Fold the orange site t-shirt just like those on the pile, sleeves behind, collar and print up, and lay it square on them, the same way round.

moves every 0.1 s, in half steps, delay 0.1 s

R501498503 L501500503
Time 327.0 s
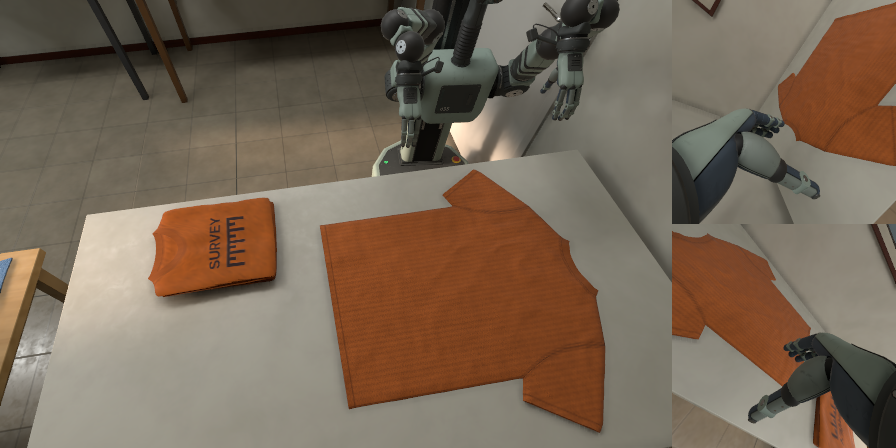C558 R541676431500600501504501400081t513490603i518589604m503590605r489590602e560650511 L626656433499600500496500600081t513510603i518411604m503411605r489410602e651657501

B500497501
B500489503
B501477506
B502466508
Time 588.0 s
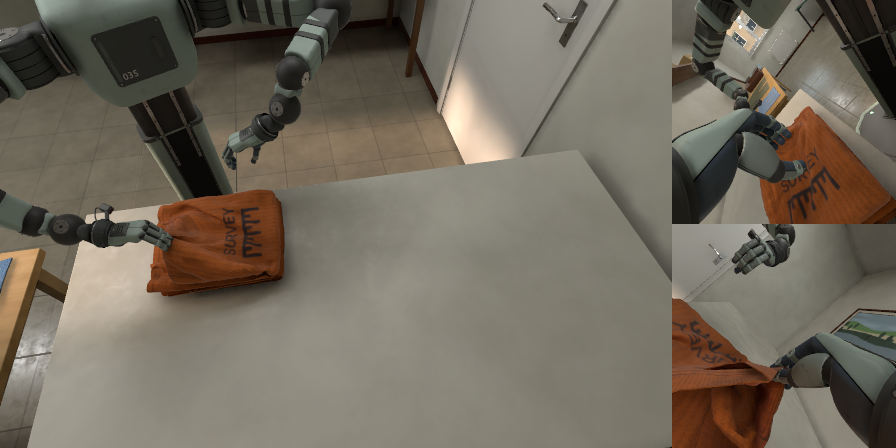C558 R391690357562578501578438499000t512536605i518543606m503540605r490538602e304615350 L434675404484599497597516516035t513485604i518437605m503437605r490437602e491615467

R514472540502508505500
R518474542502508505500
R519478543500508504500
R522482547500508504500
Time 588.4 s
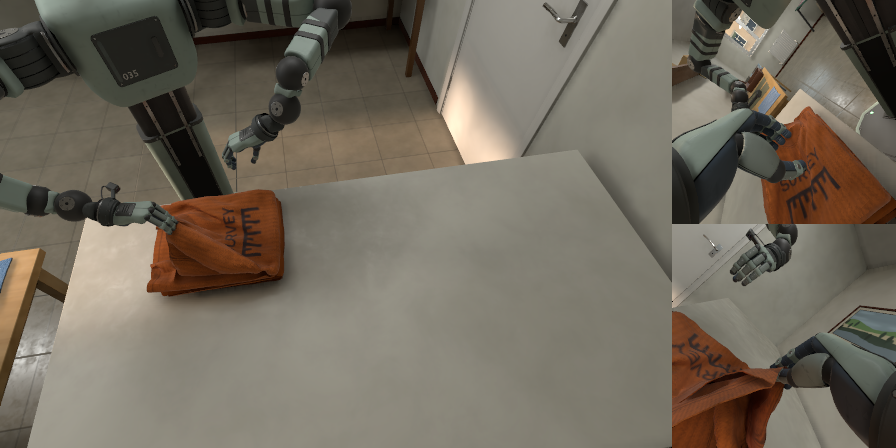C558 R395685365559581498581441494000t511536605i518543606m503540605r490538602e305612350 L434675404484599497597516516035t513485604i518437605m503437605r490437602e491615467

R523486549502508505500
R521490553502508505500
R519496552500508504500
R517502551500508504500
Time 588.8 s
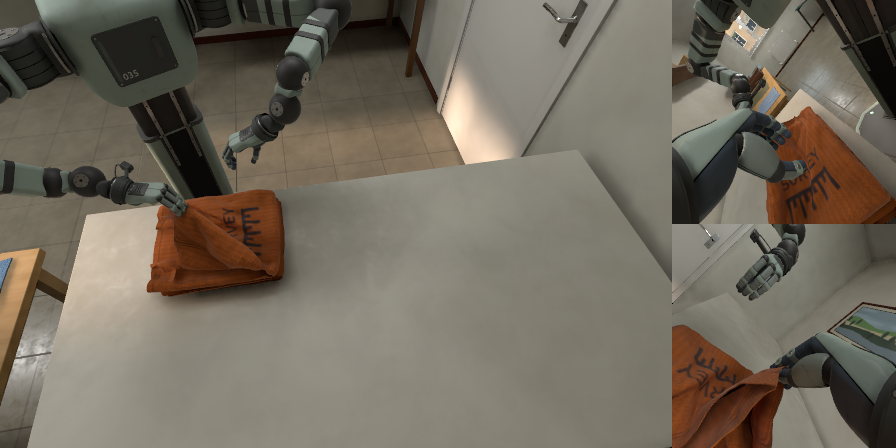C558 R400683376555583495582445489000t512536605i518543606m503540605r490538602e311617348 L434675404484599497597516516035t513485604i518437605m503437605r490437602e491615467

R518508549500508504500
R517512548502508505500
R515516547502508505500
R512518544500508504500
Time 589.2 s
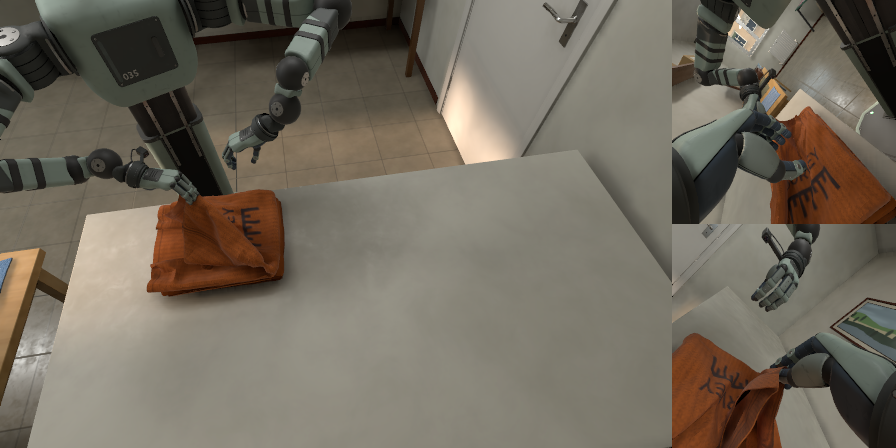C558 R403686386551586492584448483000t511536605i518543606m503540605r490538602e320630348 L434675404484599497597516516035t513485604i518437605m503437605r490437602e491615467

R510520540500506504500
R510522535500506504500
R510522531500506504500e515568527
R507520529500506504500e501566531
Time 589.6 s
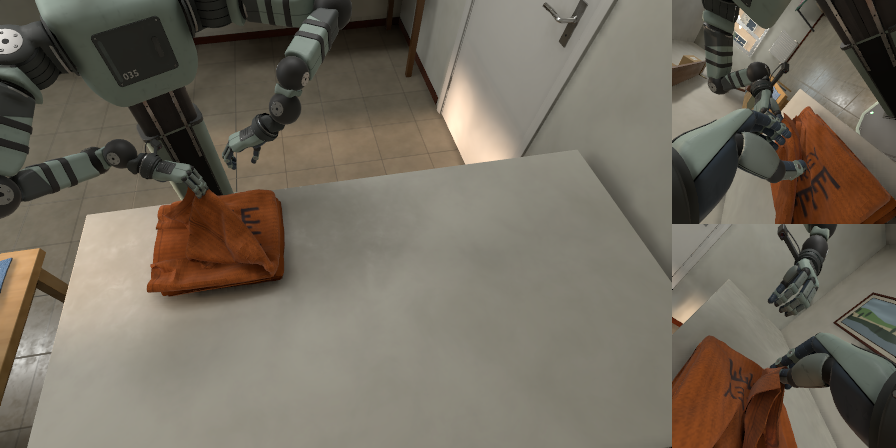C558 R406691394547587489585451479000t511536605i518543606m503540605r490538602e326646353 L434675404484599497597516516035t513485604i518437605m503437605r490437602e491615467

R504518525499506502500e500556528
R504516521499504502500e502542524
Re502522513
R500502504
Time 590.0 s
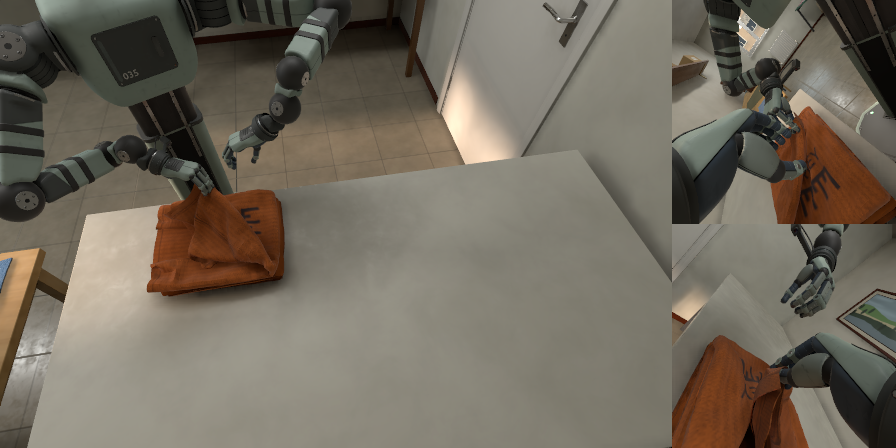C558 R407694398545588488585453477000t511536605i518543606m503540605r490538602e326656359 L434675404484599497597516516035t513485604i518437605m503437605r490437602e491615467

hold
hold
hold
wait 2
R495500502
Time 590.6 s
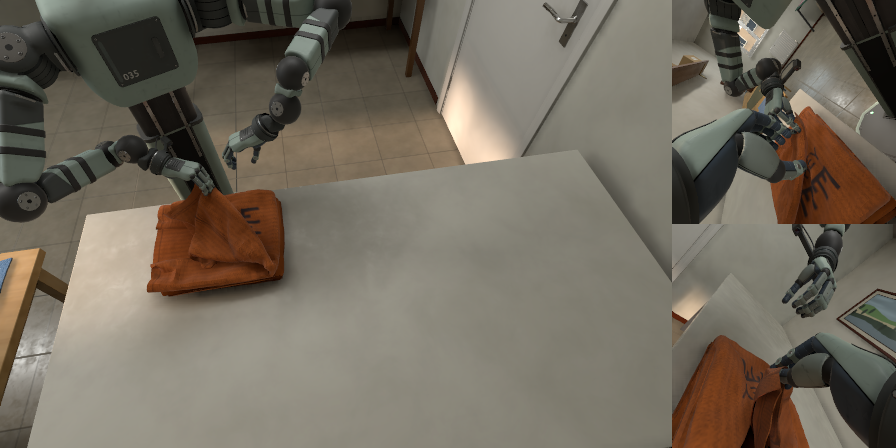C558 R407694398546588488585453477000t511536605i518543606m503540605r490538602e326656359 L434675404484599497597516516035t513485604i518437605m503437605r490437602e491615467

hold
hold
R499498502
hold
R498494499
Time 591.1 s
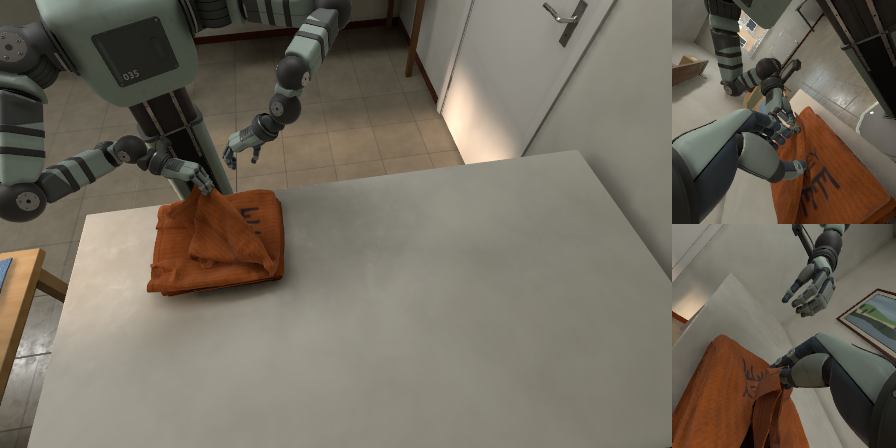C558 R407694398546588488585453477000t511536605i518543606m503540605r490538602e325656359 L434675404484599497597516516035t513485604i518437605m503437605r490437602e491615467

R496486491501498498500
R494478485500496496500
R493474484500496496500
R492474482499494497500
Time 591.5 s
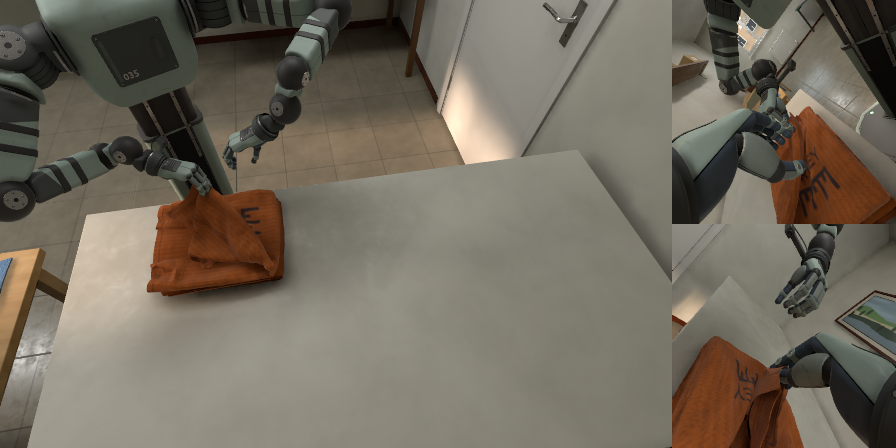C558 R406690395548587489585451479000t511536605i518543606m503540605r490538602e323649355 L434675404484599497597516516035t513485604i518437605m503437605r490437602e491615467

R489474478499494497500
R489474475500494496500
R488478473500494496500
R485482469498492495500
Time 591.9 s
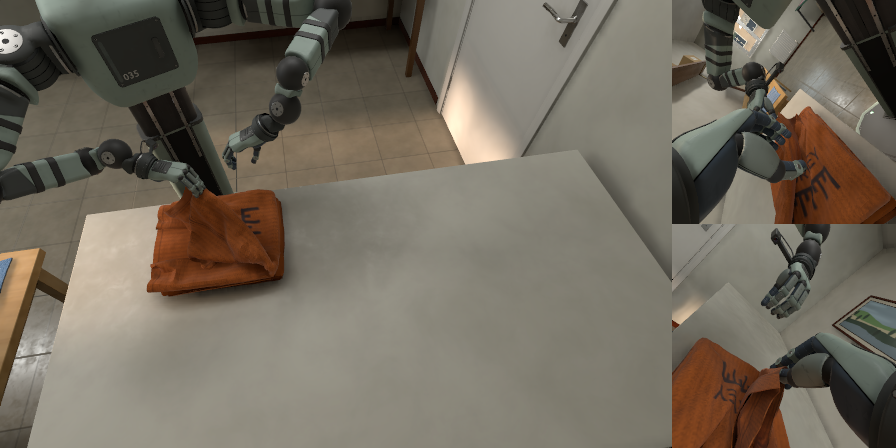C558 R404685389551586491584449483000t511536605i518543606m503540605r490538602e317635350 L434675404484599497597516516035t513485604i518437605m503437605r490437602e491615467

R482488467499492493500
R478496465501492494500
R477504464500492496500
R474510460498492495500
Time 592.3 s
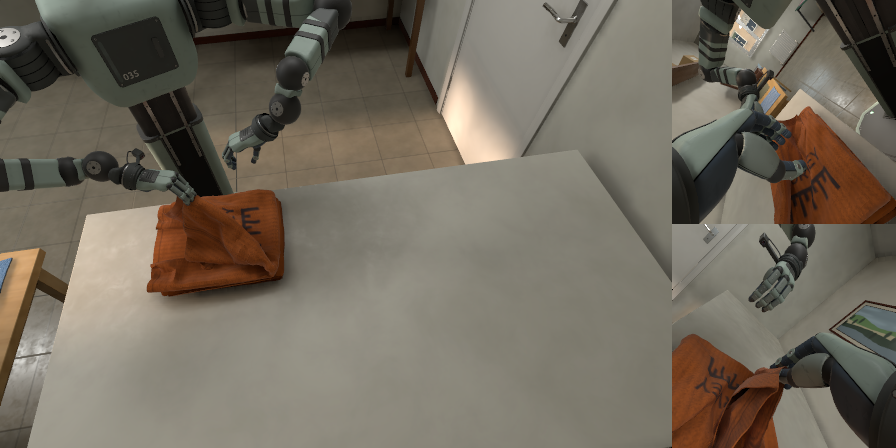C558 R400684381555584495583445488000t511536605i518543606m503540605r490538602e307624350 L434675404484599497597516516035t513485604i518437605m503437605r490437602e491615467

R472514459498492495500
R473518458498490495500
R473522458499490493500
R475524459499492493500
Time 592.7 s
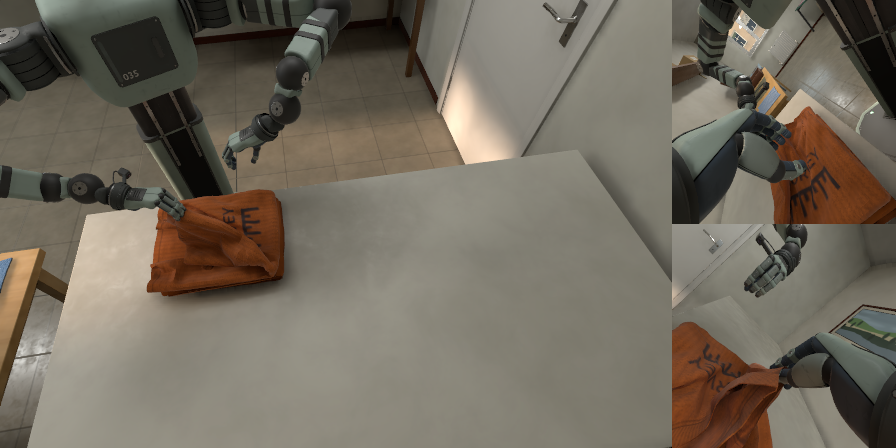C558 R395688371559581498580441494000t511536605i518542606m503540606r490538602e300620352 L434675404484599497597516516035t513485604i518437605m503437605r490437602e491615467

R474526460498492495500
R478526462498492495500
R481526464498492495500
R483526465498492495500
